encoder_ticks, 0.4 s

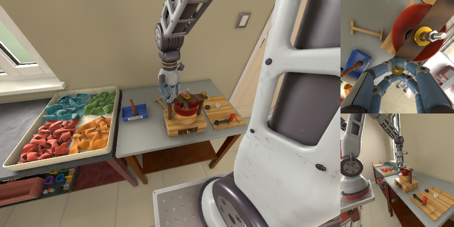R joints -11 13 118 0 49 154, 730 86 227, 0 0 -100, -79 -61 0, 0, tips 19 -7 146, 18 4 146, -18 7 147, -18 -3 146. Torso joints 372. Camera 304 174 583, 67 -14 -73, -21 -98 0
1919,2196,3394,2046,2605,3797,0,19,-7,146,18,4,146,-18,7,147,-18,-3,146,372

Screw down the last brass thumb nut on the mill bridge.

1919,2196,3393,2046,2604,3801,15,18,-17,147,18,17,147,-18,16,147,-18,-16,147,372
